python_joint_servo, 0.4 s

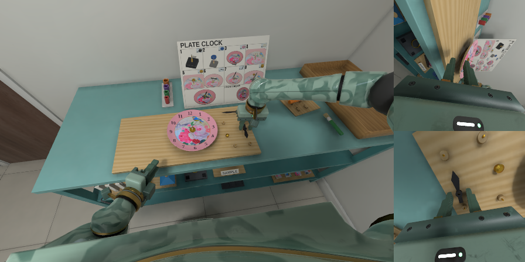R joints 86 44 -112 87 104 -73 74, 490 -280 33, -1 -1 -100, 13 99 -1, 32. L joints 3 47 -61 133 -22 -58 -8, 341 110 79, 82 -37 -44, 40 -19 90, 20. Torso joints 356. Base. Head -8 56. Camera 130 -10 581, 56 -8 -83, -14 -99 0
right.servo_j([1.503, 0.765, -1.949, 1.511, 1.823, -1.276, 1.284])
right.gripper.move(0.032)
left.servo_j([0.048, 0.816, -1.056, 2.324, -0.384, -1.018, -0.146])
left.gripper.move(0.020)
torso.move(0.356)
base.move(0.000, 0.000, 0.000)
head.move(-0.137, 0.973)

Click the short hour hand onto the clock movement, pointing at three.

right.gripper.move(0.007)
